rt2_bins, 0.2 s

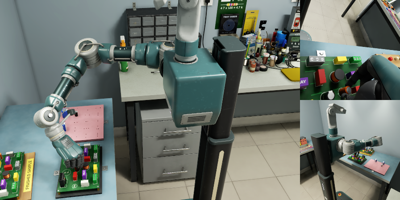R 461 32 38, 2 3 -100, -74 67 0, 4, tips 15 33 124, 16 58 125, 7 46 63, -10 42 56, -22 41 51. Base. Camera 295 856 885, -12 -82 -56, -99 14 0

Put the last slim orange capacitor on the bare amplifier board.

0 128 128 128 128 128 128 255 127 118 131 126 139 132 128 128 128 128 128 128 128 128 128 128 128 128
